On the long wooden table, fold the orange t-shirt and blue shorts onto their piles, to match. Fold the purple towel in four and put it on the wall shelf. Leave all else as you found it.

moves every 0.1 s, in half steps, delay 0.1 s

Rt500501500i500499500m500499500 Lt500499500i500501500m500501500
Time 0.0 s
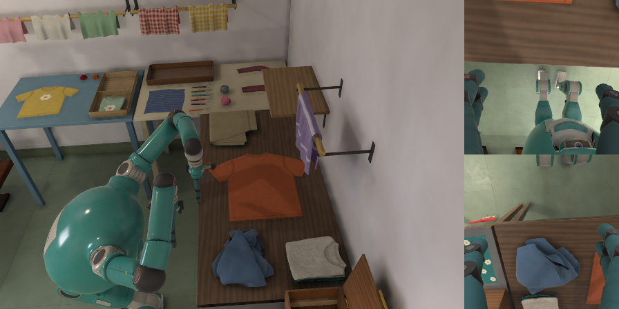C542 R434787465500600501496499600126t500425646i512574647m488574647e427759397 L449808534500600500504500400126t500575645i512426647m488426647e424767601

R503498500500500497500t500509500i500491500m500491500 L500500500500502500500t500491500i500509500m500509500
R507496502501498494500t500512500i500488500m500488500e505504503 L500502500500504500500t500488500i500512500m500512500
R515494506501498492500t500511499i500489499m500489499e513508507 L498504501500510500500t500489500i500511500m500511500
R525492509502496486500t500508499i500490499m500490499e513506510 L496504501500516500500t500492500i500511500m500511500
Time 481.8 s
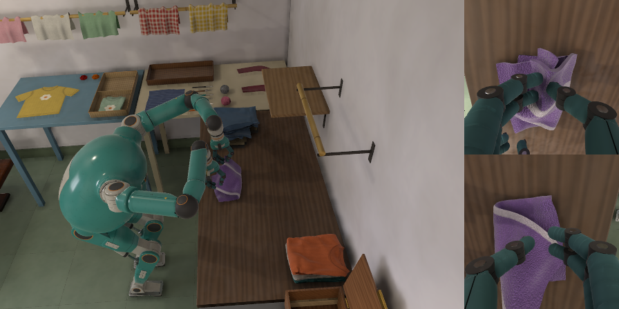C542 R466830558526597502404526493015t500483646i512516647m488516647e443782484 L477824595514599501599486507005t500514644i512494646m488490645e435779659

R489502496502502493500 L535486503501500504500
R488502497501500492500 L536488504500500503500
R488500497499500493500 L536490504500500503500i500513494
R488500497501500494500 L538492503500500503500
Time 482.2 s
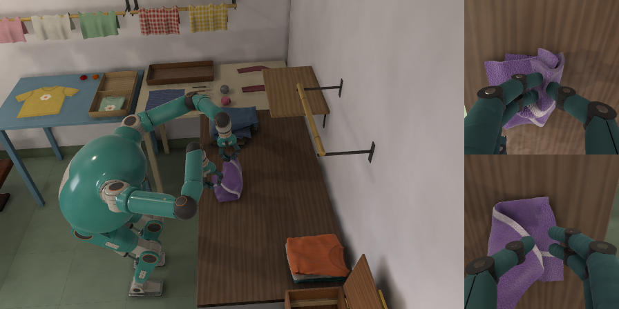C542 R463830557531595502405531494015t500483646i512516647m488516647e442782483 L484821596511599501599489507005t500514644i512494646m488490645e436779654

R490502497501500494500 L540492502500500503500
R490502497499500493500 L540494502
R489502499499500493500 L538498503500500503500
R490502500501500494500 L538500503
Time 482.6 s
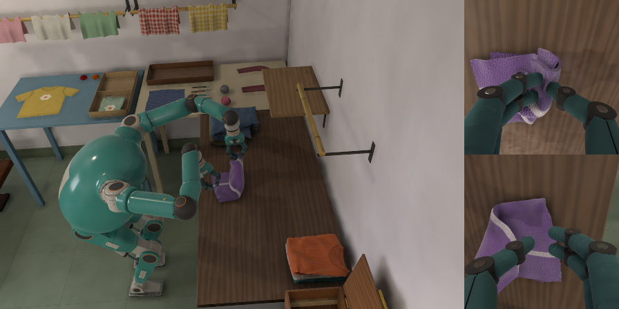C542 R461831557536593502407536494015t500483646i512516647m488516647e442782482 L493820596508600501599492507005t500514644i512494646m488490645e438778648

R492504499501500494500 L538504503500500503500
R492504499501500494500 L538506503
R494504499501500494500 L537508502501500502500
R494504499 L536510500
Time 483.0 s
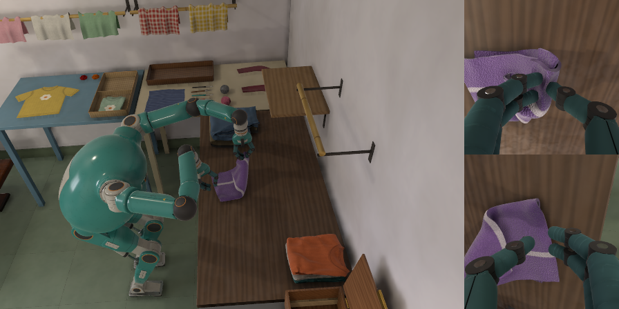C542 R460831557540592502409540494015t500483646i512516647m488516647e442782482 L501821597506600501600494507005t500514644i512494646m488490645e440779640

R494504499500500497500 L531510501500500500500
R494504499500500497500 L524508502498500501500
R496504501500500497500e499494498 L516506500
L510504500
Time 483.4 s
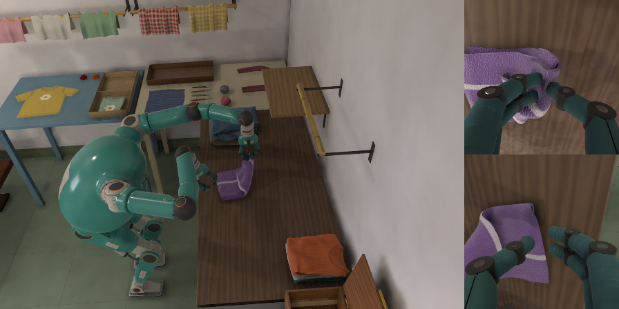C542 R459832557542591503409542494015t500483646i512516647m488516647e442782482 L506823597505600500600495507005t500513644i512494646m488490645e440780633

hold
L501500502
hold
hold
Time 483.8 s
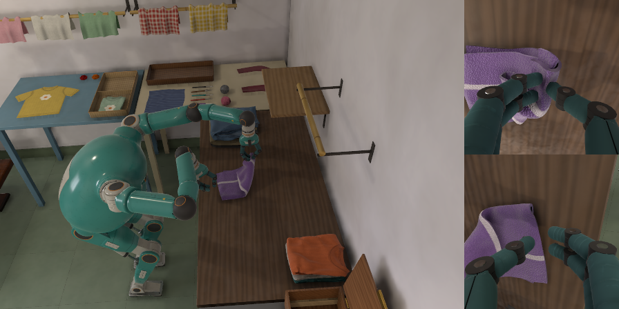C542 R459832557542591503410542494015t500483646i512516647m488516647e442782482 L507823597505600501600495507005t500513644i512494646m488490645e441780633

R504500502502500499500 L503502500502500499500
R508500507502502496500 L507504499500500497500
R514502512501502494500 L513508500499500493500
R522504518502504493500 L520512502500500490500
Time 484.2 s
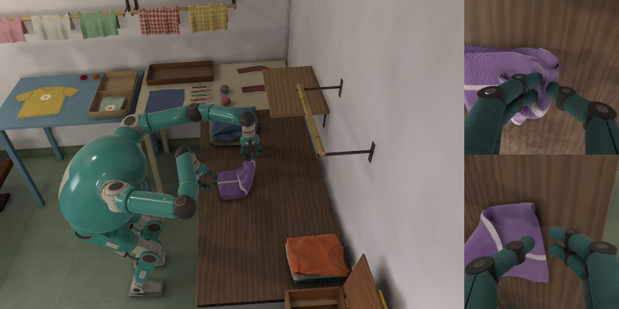C542 R460832558544590503411545495015t500483646i512516647m488516647e442782483 L508824597508600501599492507005t500514644i512494646m488490645e441781633

R524506522504504492500 L524514504500500487500
R526506523504506489500 L525516503502500486500
R527506525504506489500 L525518503502500486500
R527506525504506489500 L524520502500500487500
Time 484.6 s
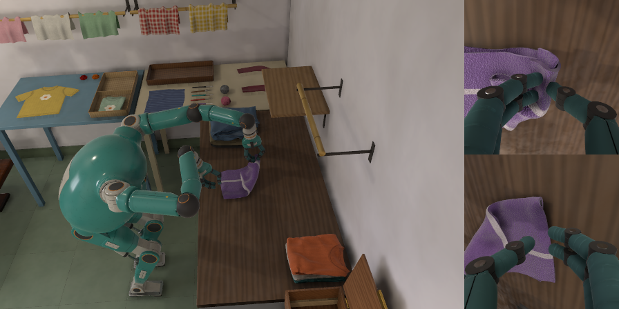C542 R466834563551586503414551500015t500483646i512516647m488516647e444784488 L514827598517598502598482507005t500514644i512494646m488490645e441783635

R527506525503506490500 L522518503500500484500
R527506525500506490500 L522518503500500484500
R527508527498508491500 L522520503500500487500
R527510527497510490500 L522522503500500487500
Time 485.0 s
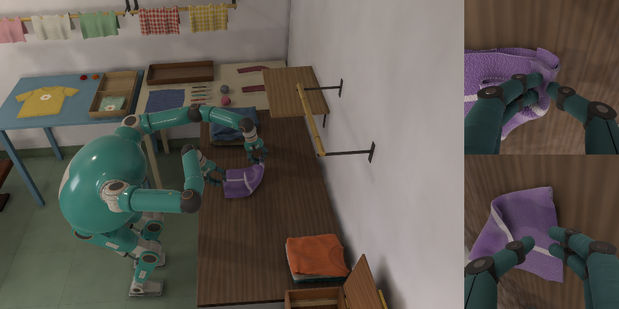C542 R472835568556583501418556505015t500483646i512516647m488516647e447785495 L519832599527596502596473506005t500514644i512494646m488490645e441785637

R525510526497510490500 L522520503502500486500
R524508524497510490500 L521520504500500487500
R523510523495510491500 L518520504500500487500
R522510521497508492500 L516520505500500487500
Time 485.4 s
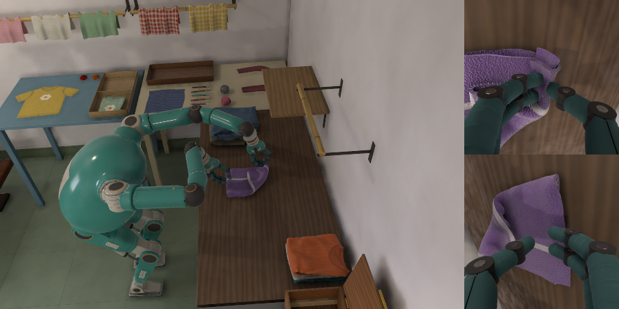C542 R478837574562578494422562509015t500483646i512516647m488516647e449787504 L524836600537593503593463506005t500514644i512494646m488490644e441788639

R517508515498506494500 L511514501
R509504508 L508508501499498496500
R504500505
R501500502 L501502502502500499500
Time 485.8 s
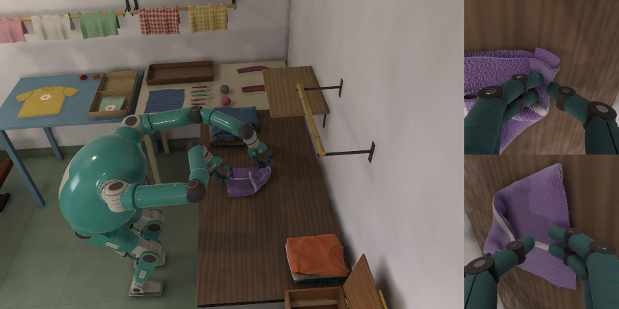C542 R481838576564577491424564511015t500483646i512516647m488516647e449788508 L526838600540592503591460507004t500514644i512494646m488490644e441789640

hold
hold
Rt500496500i500504500m500504500
R503500500t500488500i500512500m500512500
R506500501499498498500t500480500i500520500m500520500 L500498500497500500500
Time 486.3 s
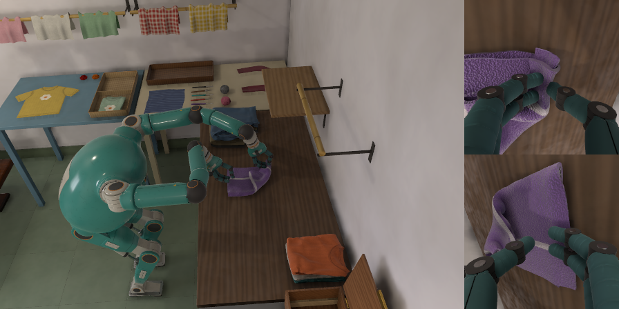C542 R481838576564577491424564511019t500481646i512518647m488518647e449788508 L526838600540591503591459506004t500514644i512494646m488490644e441789640

R510500500499496498500t500476500i500524500m500524500
R512498499499494498500t500476500i500524500m500524500
R514500499502492499500
R516500500502492499500m500509499 L500500500497500500500
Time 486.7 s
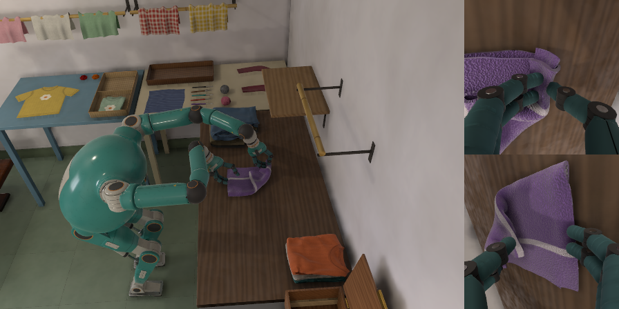C542 R483838576565576493425565508074t500453646i512545647m488545647e449788506 L526838600540591502591459507004t500514644i512494646m488490644e441789641

R517498499499492498500
R518498501499492498500 L500500503497502500500
R518500501500492497500 L500500500497502500500
R518500501500492497500 L501500502497500500500
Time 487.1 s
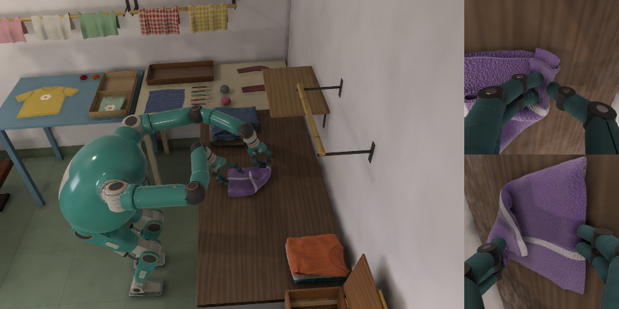C542 R487838576566575497425566503085t500448646i512550647m488550647e449788504 L526838600541591500591459507004t500514644i512494646m488490644e441789642

R520500500500492497500 L500500500497500500500
R520500500500492500500 L500500500497500500500
R520500500500492500500 L500500500497500500500
R521498501502492499500 L501500502496500501500
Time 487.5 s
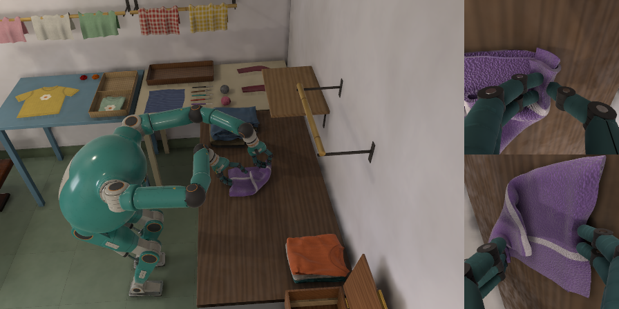C542 R491838576567575501425567499085t500448646i512550647m488550646e448788502 L526838600541591498591460508004t500514644i512494646m488490644e441790643

R521498501502492499500 L501500502496502501500
R521498501500492500500 L501500502497502500500
R521498501500492500500 L500500500496500498500
R524500502502492499500 L500500500494500499500
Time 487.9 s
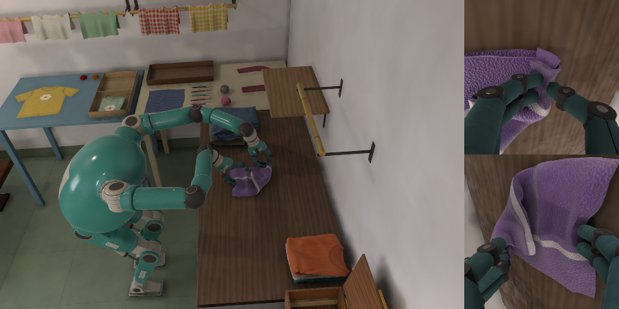C542 R496837576567574505426567495085t500448646i512550647m488550646e448789500 L526838600541591495591460508004t500514644i512494646m488490644e441790644

R524500502502494499500 L500500500496502501500
R524498502500494500500 L500500500496502501500
R522498503500494500500
R520500500500494500500 L500500500497500500500
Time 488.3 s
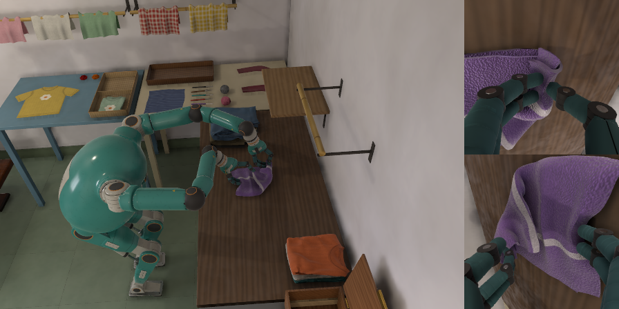C542 R501837577566574509426567491085t500448646i512550647m488550646e448789499 L526838600540591492591460509004t500514644i512494646m488490644e441791646

R516500500 L500500500496500498500
R511500501502496499500
R508500504
R516500500
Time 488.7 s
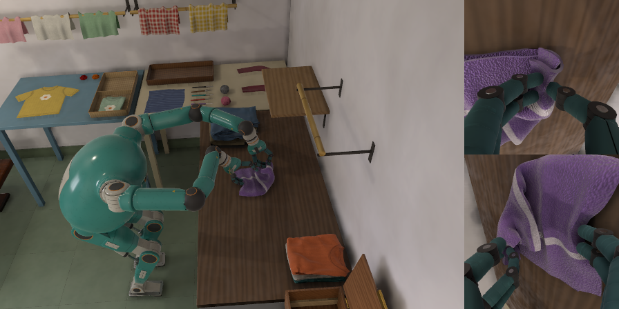C542 R504837577566574511427567489085t500448646i512550647m488550646e448789499 L526838600541591490591460509004t500514644i512494646m488490644e440791647

R527502502e501494507
R534502501e501494512
R534500501i500501499e503502513
R534500501
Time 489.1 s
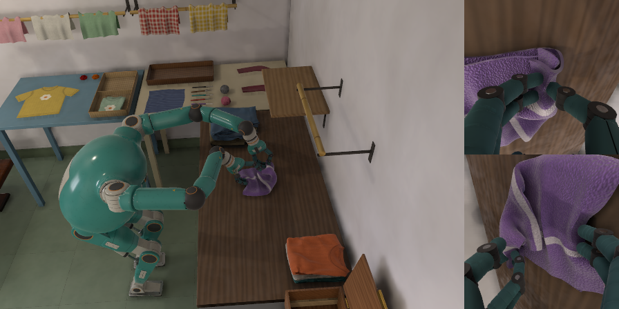C542 R510837577566574511427567489085t500448646i512550647m488550646e448789501 L526838600541591490591460509004t500514644i512494646m488490644e440791647

R533502500
R533500500500500500500
R532498498i500499501
R533498497
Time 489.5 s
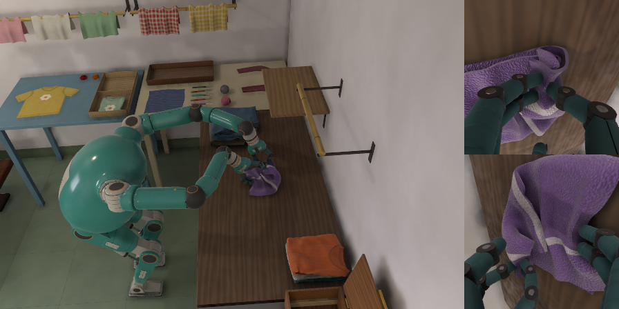C542 R517837577566574511427567489086t500448646i512551646m488551646e449790503 L526838600541591490591460509004t500514644i512494646m488490644e440791647

R533498494
R532496493
R529494492
R519496495
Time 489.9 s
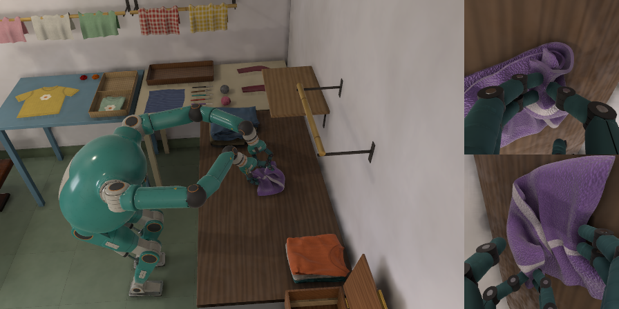C542 R523837576566574511427567489085t500448646i512551647m488551646e449791505 L526838600541591490591460509004t500514644i512494646m488490644e440791647

hold
hold
hold
R500496500 L500496500
R500482500e498500501 L500482500e499484498
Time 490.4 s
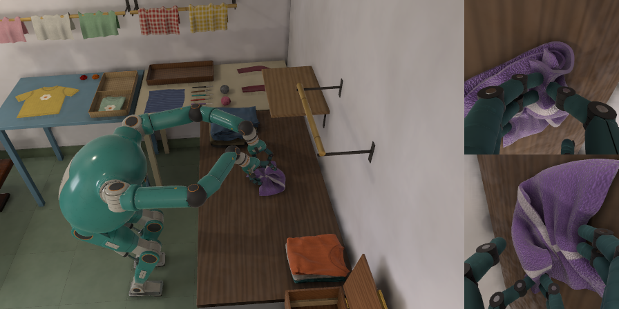C542 R525836575566574511427567489085t500448646i512550647m488551646e449791505 L526838600541591490591460509004t500514644i512494646m488490644e440791647

R500464500e497494502 L500464500e496470495
R500452500e495484504 L500450500e495462494
R500452500499500498500e495480504 L500452500e494464492
R501456502e495478504 L500458500500500500500e494466492
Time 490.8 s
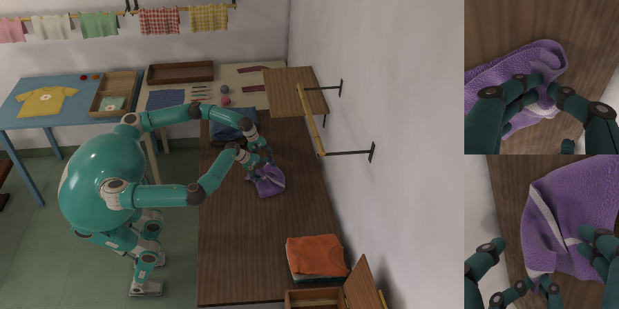C542 R525828575566574511427567489085t500448646i512550647m488551646e448788506 L526829600541591490591460509004t500514644i512494646m488490644e439784645

R501462502e494474505 L500462500e493468495
R500460500e492472503 L500460500e495462494
R500464500502500499500e494474502 L500464500e495464494
R500470500e494476502 L500468500e495468494
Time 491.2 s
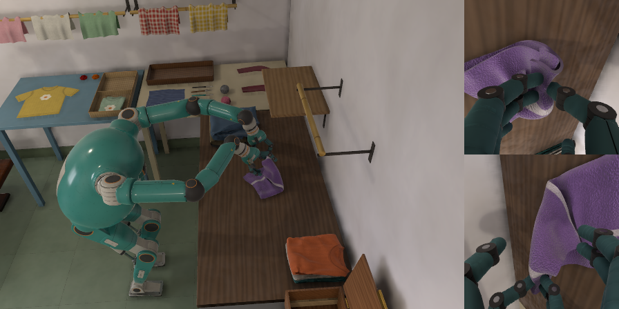C542 R526818575567573511427568489085t500448646i512550647m488551646e447782507 L526820600541590490591459509004t500514644i512494646m488490644e438776644

R500470500e494476505 L500472500e495470494
R498464501e492474506 L500466500e494466492
R500466500e491474507 L500464500e493464491
R500468500e489474509 L500468500e491464489
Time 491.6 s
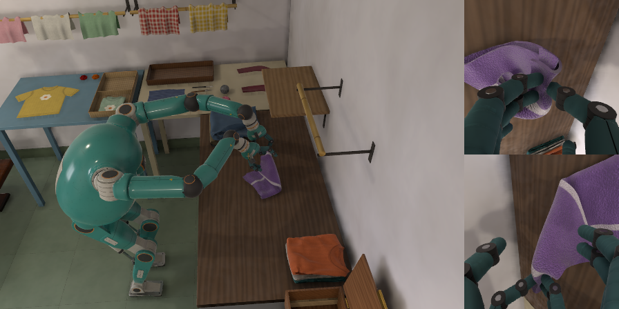C542 R525811575567573512428568489085t500448646i512550647m488551646e446776508 L526813600541590490591459509004t500514644i512494646m488490644e437768642

R500482500e487478510 L499482498e490468485
R500500500500500503500e492494509 L500498500e496484488
R500508500e497506505 L500508500
hold
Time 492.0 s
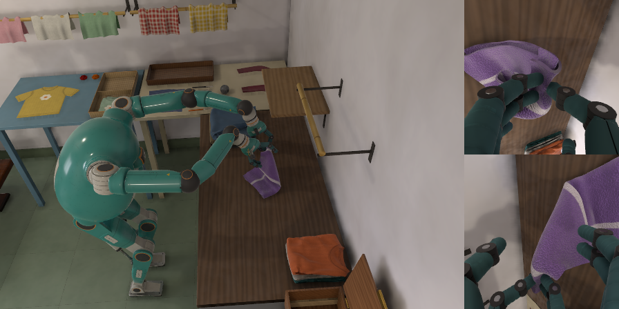C542 R525809575566574511427567489085t500448646i512550647m488551646e444775509 L526811600541591490591460509004t500514644i512494646m488490644e436765639

L503492500500500500500
hold
hold
hold
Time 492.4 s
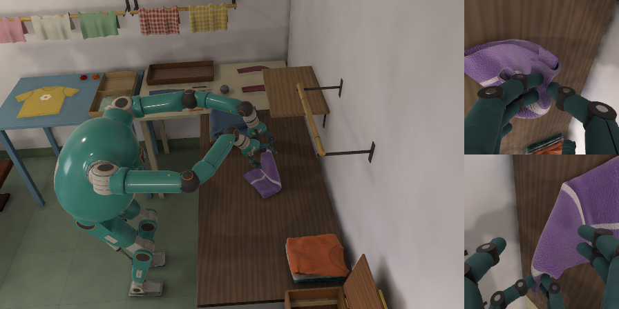C542 R525809575566574511427567489085t500448646i512550647m488551646e444775509 L526811600541591490591460509004t500514644i512494646m488490644e436765639

L500498500
hold
hold
hold
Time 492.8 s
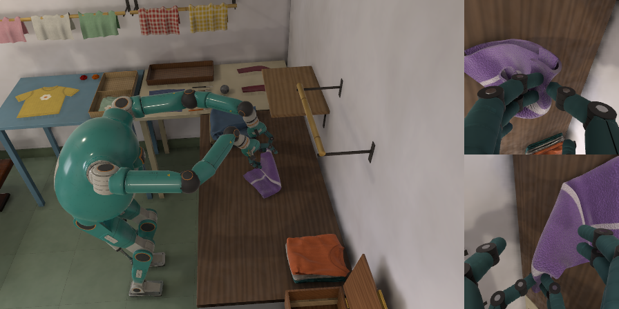C542 R525809575566574511427567489085t500448646i512550647m488551646e444775509 L526811600541591490591460509004t500514644i512494646m488490644e436765639

hold
R498498497t500506500i500495500m500494500 L497498500
R494498492503500500500t500512500i500489500m500488500 L494496499
R487498487504500502500i500489500m500489500 L490496500502500499500
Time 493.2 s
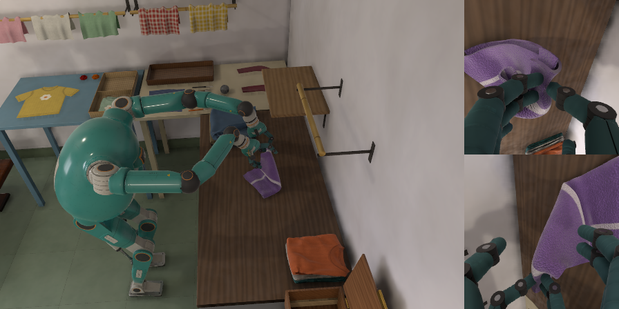C542 R525808575566574512427567489079t500451646i512548647m488548646e444775508 L526811600541591490591460509004t500514644i512494646m488490644e436764640

R482496481507500502500t500507500i500496500m500495500 L487494500504500499500
R475494471508498504500t500494500 L482490499506500501500
R470492465511498504500t500501499i500493499m500494499 L476486498506498501500
R465492461511498504500i500497499m500498500 L471484502507498499500
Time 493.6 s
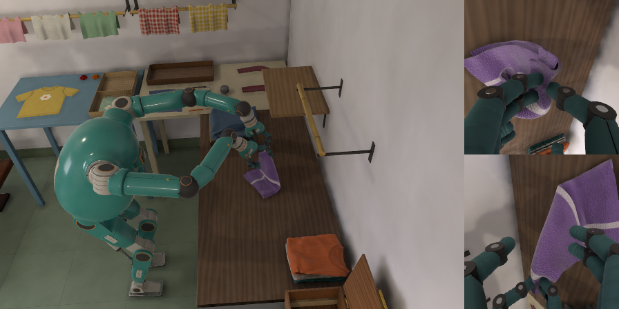C542 R521808570565575516426566492067t500456646i512541647m488540646e443776498 L522809600541591493591460508004t500514644i512494646m488490644e435763643

R462492461512498506500t500507499i500497499m500497500 L467482503507498499500
R462490461514498505500t500502500i500501500m500501500 L467478503507498499500
R462490464515498506500 L467476503508500501500
R463492468516498508500 L467474503510500500500
